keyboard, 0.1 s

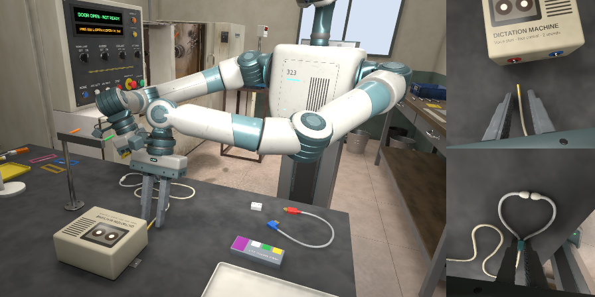R -198 426 809, 42 91 -3, 9 -1 100, 13. L -151 427 599, -9 97 -24, -94 0 34, 30. Base. Camera 442, 2 36 93, 100 -5 0

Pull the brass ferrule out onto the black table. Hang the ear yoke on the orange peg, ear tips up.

R> x13 L> r8 w1
